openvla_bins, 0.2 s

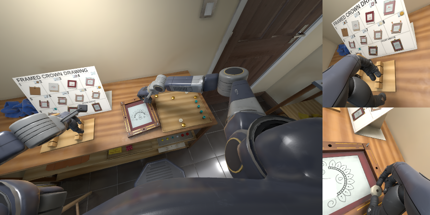R -109 -42 735, 0 54 84, -88 -40 26, 11, tips 17 28 106, 18 65 108, 6 44 66, -10 41 59, -21 40 54. L -378 90 496, 0 54 84, 68 62 -39, 35, tips 15 -22 124, 24 -71 125, 7 -72 125, -10 -40 66, -21 -39 60. Base. Head -13 57. Camera 1467, 0 -54 -84

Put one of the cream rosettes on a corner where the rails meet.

89 126 130 128 128 128 24 128 128 128 128 128 128 128 128 128 128 128 128 128 128 128 128 128 128 128 128 128 93 128 128 128 128 128 128 128 128 128 128 128 128 128 128 128 128 128 128 128 128
